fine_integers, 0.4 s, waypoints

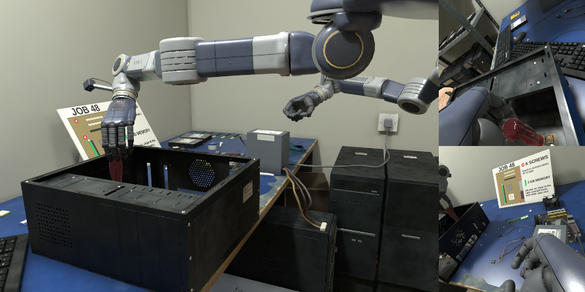R 565 -64 215, -59 58 -56, 74 67 -9, 8, tips 18 30 106, 18 64 108, 7 43 74, -10 40 66, -21 40 59. L 457 578 190, -1 1 -100, 89 -45 -2, 23, tips 15 -28 125, 20 -68 126, 4 -64 125, -13 -59 121, -28 -61 109. Base. Camera -421 692 411, 88 -40 -24, -42 -91 -2
56475,-6356,21453,-9368,-19840,-3753,805,1757,3040,10646,1761,6376,10786,660,4313,7438,-971,4010,6576,-2102,3957,5949,45723,57841,19033,-26604,-16371,81,2282,1482,-2803,12459,2008,-6759,12585,369,-6410,12510,-1290,-5904,12139,-2764,-6081,10881,0,0,0

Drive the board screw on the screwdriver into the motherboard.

56451,-6357,21480,-9357,-19840,-3768,838,1762,2958,10657,1750,6368,10782,657,4322,7458,-974,4035,6494,-2171,3964,5891,45718,58035,18906,-26643,-16327,102,776,1777,-5595,11464,1963,-4458,11794,436,-5883,12320,-1291,-5899,12142,-2758,-6078,10883,11,5,1
